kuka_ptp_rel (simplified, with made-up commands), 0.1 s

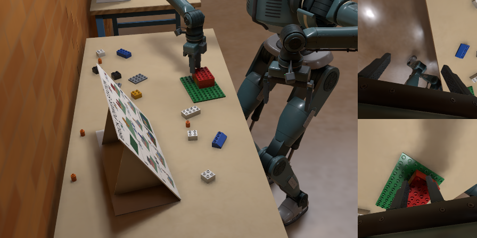R joints 86 51 -109 133 -108 76 149, 303 -171 57, 0 -1 -100, -89 -45 0, 37. L joints 123 80 -118 116 -84 92 -114, 370 379 199, 0 1 -100, 51 -86 -1, 110. Torso joints 331. Base. Camera 1271 1176 977, -45 -69 -58, -82 57 -4

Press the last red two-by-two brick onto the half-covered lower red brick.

R: PTP_REL {A1 0.68, A2 0.19, A3 0.58, A4 0.44, A5 1.00, A6 0.58, A7 -0.05}
R: GRIP(45.8)
L: PTP_REL {A1 0.01, A2 0.08, A3 0.01, A4 0.06, A5 -0.03, A6 0.01, A7 -0.01}
